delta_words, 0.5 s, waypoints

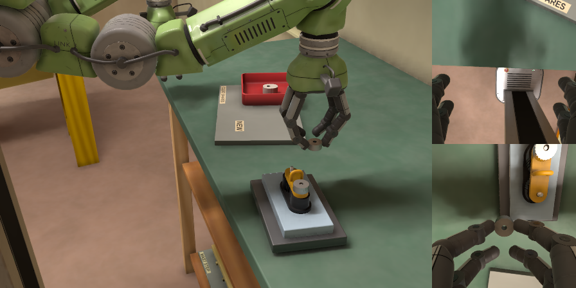R 153 385 686, 1 100 0, -99 1 -13, 20, tips 18 -17 147, 18 19 146, -18 14 145, -18 -14 145. L -142 396 1089, 0 100 0, 30 0 -95, 126, tips 18 74 147, 18 -74 147, -18 -74 147, -18 74 147. Base. Camera 491, -2 50 87, 100 3 0

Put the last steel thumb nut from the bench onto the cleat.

R left 42 up 1 near 42 tipleft 1 close 15t500504498i498494499m500500499r500501500 L right 0 tipaway 0 B500500500
